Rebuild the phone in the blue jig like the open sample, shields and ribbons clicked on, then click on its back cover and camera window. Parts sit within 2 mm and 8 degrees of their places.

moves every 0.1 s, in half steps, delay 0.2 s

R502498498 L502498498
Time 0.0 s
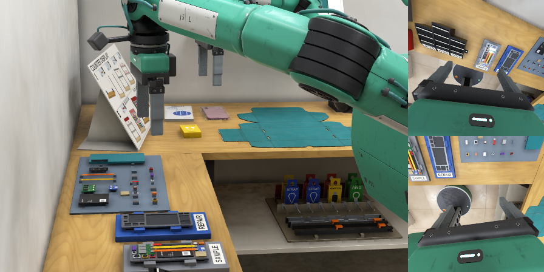C517 R512584653500600500474500596110e576547719 L483580540500600500473500596110e551538476

hold
R503498495498502502500
R503500488492504500500
R502504484488506499500e502504502
R501506478484508500500e505504503
R501504469477512501500e507508506
R500502463471516500500e506514508
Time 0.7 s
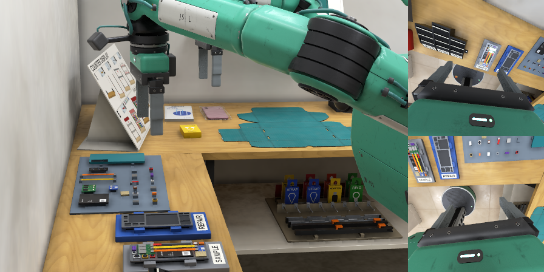C517 R511585650499600491478508597110e576549720 L483580540500600500473500596110e551538476

R497500458468518497500e506514508
R495498452462520496500e508520510
R493492447456524494500e508524510
R490486442452528493500e508530512
R487478440449532491500e504534511
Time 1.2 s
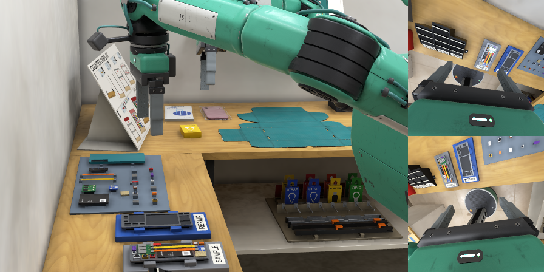C517 R509585638498591459496541591110e579554722 L483580539500600500473500596110e551538476

R483468439444534485500e504534511
R476458441441536481500e502534511
R470450444437540478500e502538511
R462444450434542473500e494542507
R455436461431542468500
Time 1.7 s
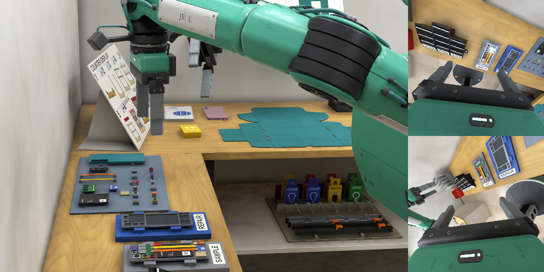C517 R503576623488559420531578554110e580562725 L483580540500600500473500596110e551538476

R446434474429542461500
R438436486428542457500e483546502
R429442498427544451500e481548502
R420450511424544444500e476546499
R414466519425542440500e472542498
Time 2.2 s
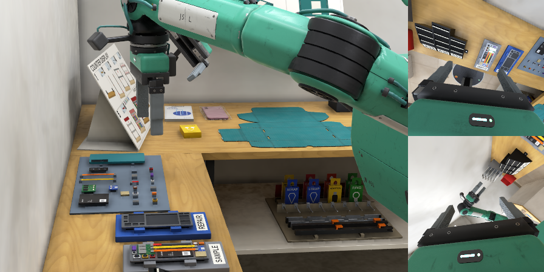C517 R487560617464508407569570480110e577573726 L483580540500600500473500596110e551538476

R412486527428542439500e468536495
R409506533429542433500e467536493
R412530536433540432500e463532490
R418554535436540430500e459530489
R427576531441540427500e458522484 Le497500503
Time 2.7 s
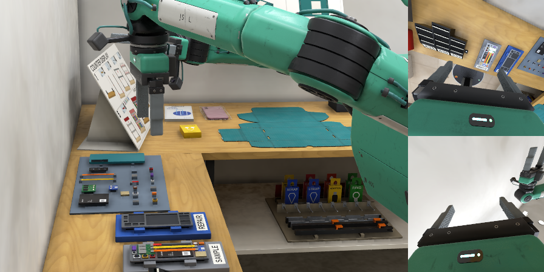C517 R462559626428484433569490428110e570583724 L483580540500600500473500596110e551538476

R441596526445542424500e454518484
R452618522447546418500e451512481 Le499502504
R474630517454546420500e451506481
R491628523458550423500e455500480 Le496504507
R502626535450558421500e459496483
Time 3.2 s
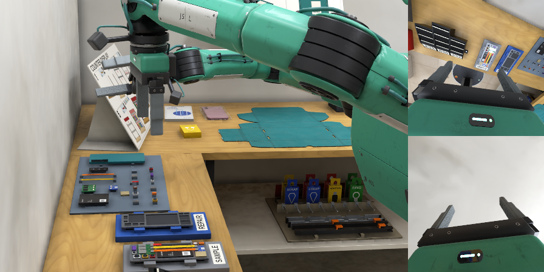C517 R447586633407518468507424436110e559586720 L483580539500600500473500596110e551538476

R508608545443564426500e467498484
R514586546441566435500e474496488
R519570543445568445500e478496489
R522558540450568450500e478498489
R527550533453566455500e482498490
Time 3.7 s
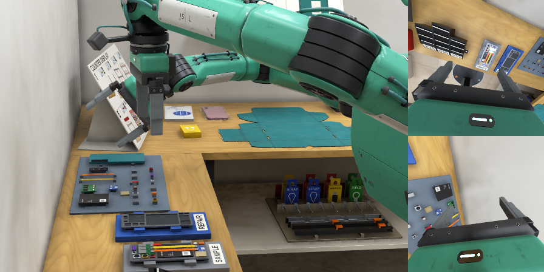C517 R449614644424565495435424499110e552585716 L483580540500600500473500596110e551538476

R531542527460564458500e482498490
R536536522466564460500e481496492
R539530519470562462500e484496490
R538522513475558466500e485498493
R539518511481554467500e485500493
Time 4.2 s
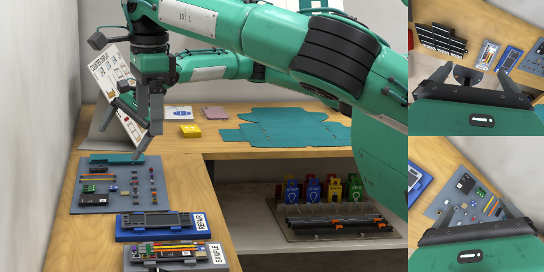C517 R457626652455589502433465565110e548584715 L483580540500600500473500596110e551538476

R537512508484550470500e485500493
R536508506486546472500e487498495
R532504503489542475500e487496495
R528502502493536478500e487498493
R526500502494532480500e489498495
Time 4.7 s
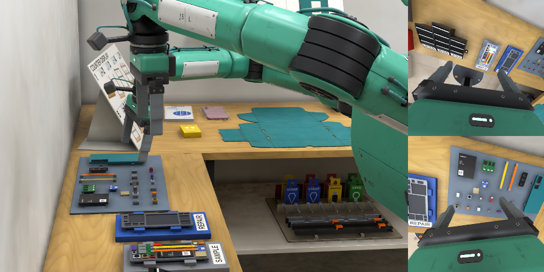C517 R466630654483598502464492593110e546584713 L483580540500600500473500596110e551538476

R524498501496526483500e489498495
R520496500497520485500e491496494 Le499502504
R516496500498516489500
R513496499499512494500
R507496497499508496500
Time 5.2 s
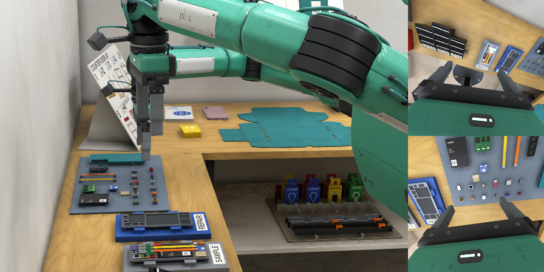C517 R472630654498600500486500599110e545583712 L483580539500600500473500596110e551537476

R504498499
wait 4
R502496498
R505494497
hold
hold
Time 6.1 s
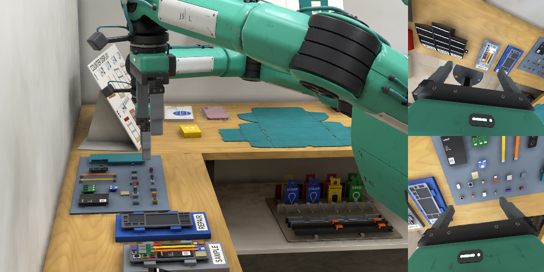C517 R472630654500600500490500599110e545583712 L483580540500600500473500596110e551537476

hold
R494510501500500500460 L515498489
R482524500502498500460 L530498478
R467546499502494500460 L550498462
R455562498502494500460 L565498447
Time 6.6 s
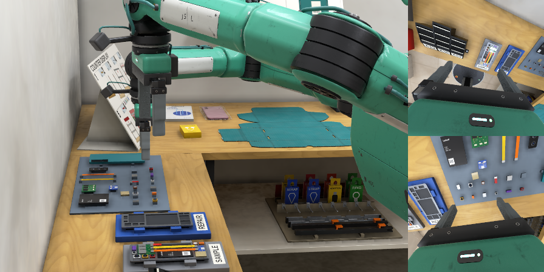C517 R471633654500600500489500599076e544583711 L486580538500600500473500596110e553537472

R455562500500494500471 L575498439
R463554500500494500500 L582498438
R478538499502496500500 L582498438
R488526499 L582498436
R494522499 L582498435e562506432
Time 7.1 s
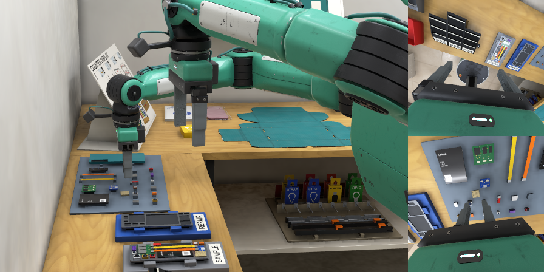C517 R460648654501600501484499599029e537588706 L505580522500600500473500596110e566537451

R496520499500500502500e493500494 L582498436e568506435
R498520500 L582498438e567510439
R502516500 L580498438e569516440
L578500438e570520444
R502500498 L572498443e567520449
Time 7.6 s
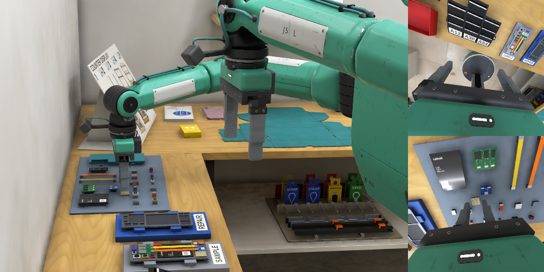C517 R459654654500600501484499599029e536588705 L526580505499600500473500596110e585540433

L557498457e549516466
L537498471e532512478
L517500487e514506491
L505498497
hold
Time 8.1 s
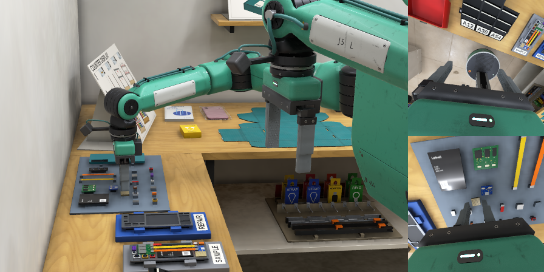C517 R459655654500600501484499599029e536589705 L539580495500600500473500596110e597543425

hold
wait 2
R502498500 L504498499
L505498497
L505498497
hold
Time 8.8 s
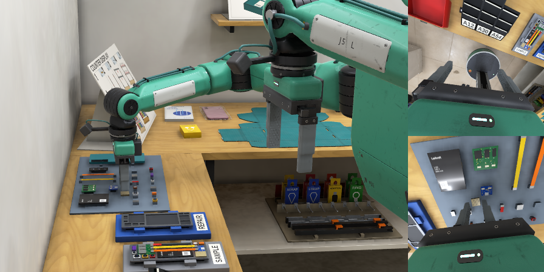C517 R459655654500600501484499599029e536589705 L539580495500600500473500596110e597543425

hold
R502508498500502500500
R502518498
R502518498
R502512498
hold
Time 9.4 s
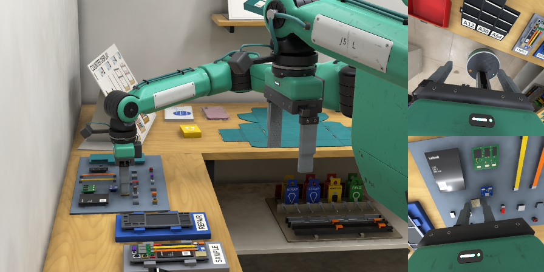C517 R459657654500600501484499599029e535590705 L539580495500600500473500596110e597543425

R502500500
hold
hold
hold
R502496498500502500490
hold
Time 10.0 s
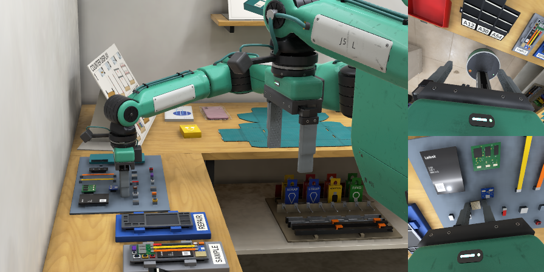C517 R459659654500600501484499599029e535590705 L539580495500600500473500596110e597543425

hold
hold
R502498498500498502497
hold
R502498500500500500500
hold
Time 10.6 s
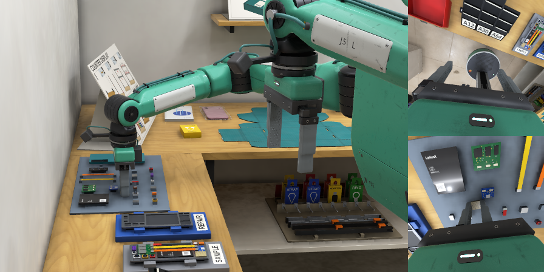C517 R459659654500600501485499599021e536590705 L539580495500600500473500596110e597543425

hold
R502492498
R502486498
hold
R502494500
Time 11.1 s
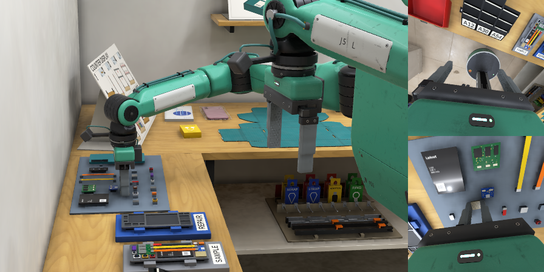C517 R459658654500600501485499599021e536590705 L539580495500600500473500596110e597543425

hold
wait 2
R502482498
R505464495
R517452479
R534452458500502500500
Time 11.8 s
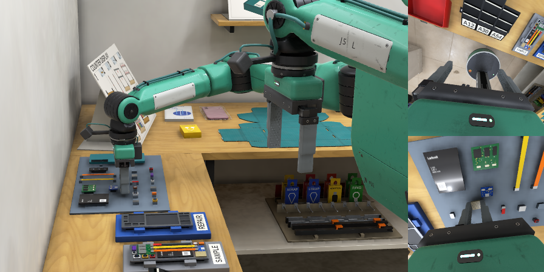C517 R459655654500600501485499599021e536589705 L539580495500600500473500596110e597543425

R550466433
R562486418500502500500
R567498413500502500500e486498489
R569500413e481498483
R567498413498504498500e473500475
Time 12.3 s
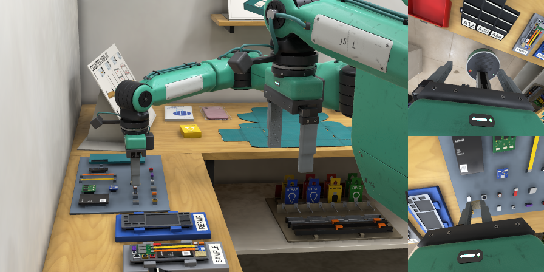C517 R470647639500600501486499599021e535587705 L539580495500600500473500596110e597543425

R567498411
R567498413500502500500
R566496415500502500500
R560498425
R549500437498502500500
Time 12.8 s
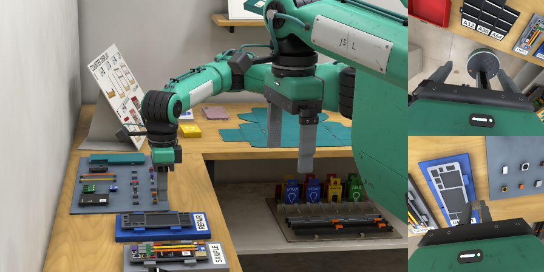C517 R488647615500600501489499599021e527588697 L539580495500600500473500596110e597544425

R535500455
R523500470
R517504481
R511508488
hold
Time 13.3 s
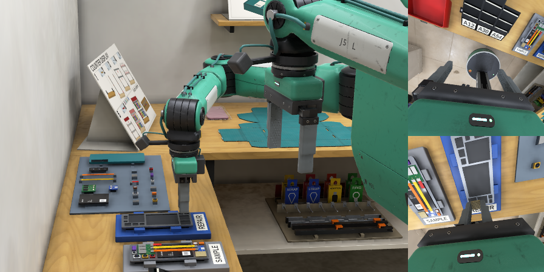C517 R498648601500600500490500600021e522590691 L539580495500600500473500596110e597544425

R502500498
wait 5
R502500502
hold
hold
hold
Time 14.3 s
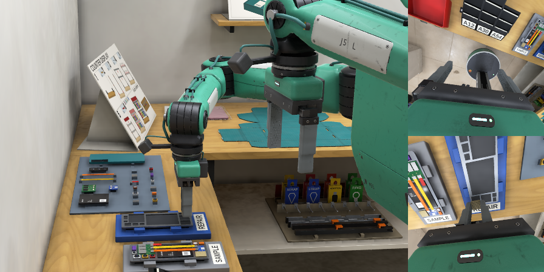C517 R498649600500600500490500600021e522590690 L539580495500600500473500596110e597544425

R498508500502502500500e497496497
R496516499502502502500
R498518500
R502514500
R502506500
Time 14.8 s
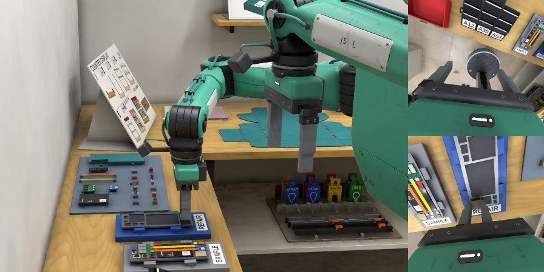C517 R498652600499600501491499600021e521590690 L539580495500600500473500596110e597543424

hold
hold
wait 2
R502504500
R502508500
R502506500
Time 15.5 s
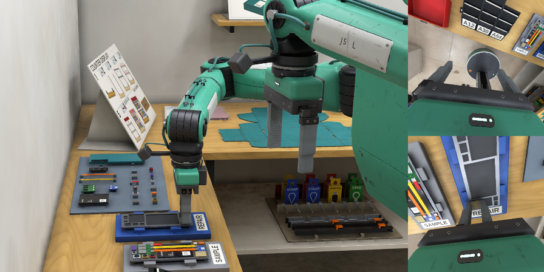C517 R498653600499600501491499600021e521591690 L539580495500600500473500596110e597543424

hold
hold
R500500500500500500505
hold
hold
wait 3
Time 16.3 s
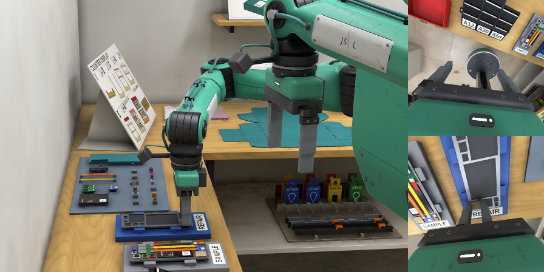C517 R498654600499600501491499600022e521591690 L539580495500600500473500596110e597543424

R502492500
R502478502
R493470523
R479474555
R467484581
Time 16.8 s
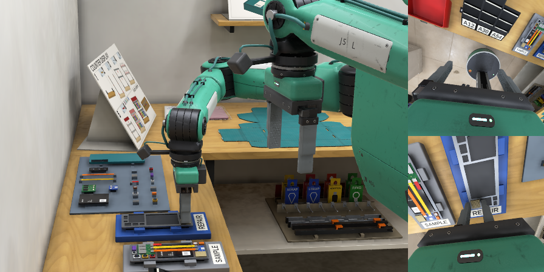C517 R497651602499600501491499600026e522590691 L539580495500600500473500596110e597543424

R462492594
R462498596500500500496
R462500596
R462498596e545488539
R462498596
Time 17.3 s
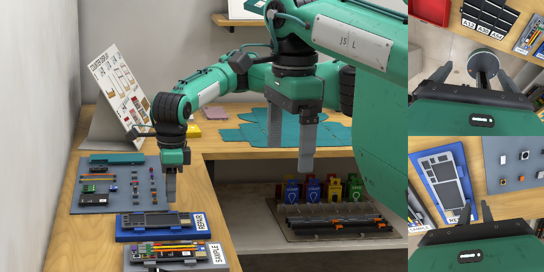C517 R487649627499600500491500600022e536588706 L539580495500600500473500596110e597543424

R463500590500500500500
R470506579500500498500
R479518559
R489532530
R495534511
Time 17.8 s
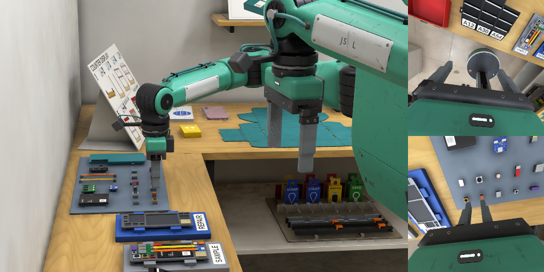C517 R478651649501600500491500600022e545587713 L539580495500600500473500596110e597543425

R500524502
R502510498
R502502498
hold
hold
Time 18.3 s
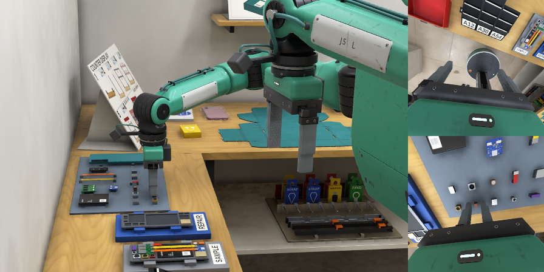C517 R477657651500600500491500600022e545589712 L539580495500600500473500596110e597543425

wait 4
R504498499
hold
R502496498
hold
hold
R502498498500500500485
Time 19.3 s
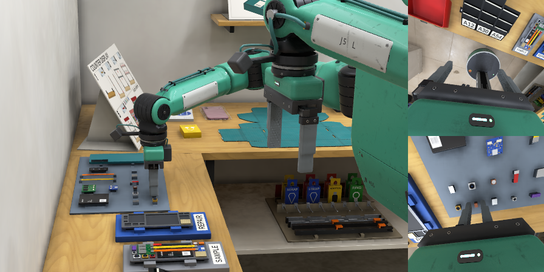C517 R477657651500600500491500600022e545589712 L539580495500600500473500596110e597543425

hold
hold
hold
hold
R502498500500500500497
hold
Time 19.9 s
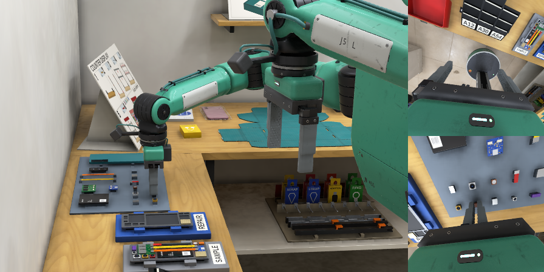C517 R477657651500600500491500600007e545589712 L539580495500600500473500596110e597543425

hold
hold
R502484498
R503468497
R513456480
R526452459
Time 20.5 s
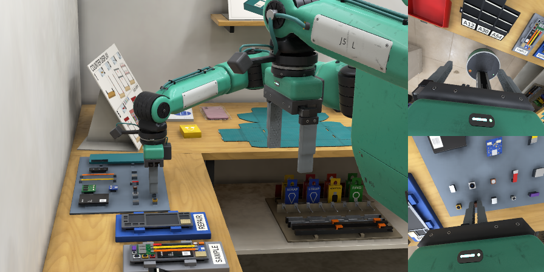C517 R477654650500600500491500600007e546588713 L539580495500600500473500596110e597543425

R538466433e478490487
R547486418502500502500
R551496411
R553500409
R551500411
